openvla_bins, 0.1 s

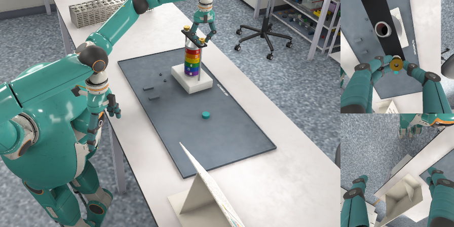R -192 45 1083, -1 76 65, 33 -61 72, 126, tips 0 -75 146, 12 74 147, -12 74 147. L 142 -326 1654, -1 75 66, 100 -5 7, 18, tips 0 18 144, 12 -18 146, -12 -17 146. Base. Camera 1108, 1 -76 -65

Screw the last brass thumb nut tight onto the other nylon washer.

128 128 128 128 128 128 255 128 128 128 128 128 128 128 128 128 128 128 128 127 156 153 5 128 127 127 128 129 128 128 129 128 128 128 128
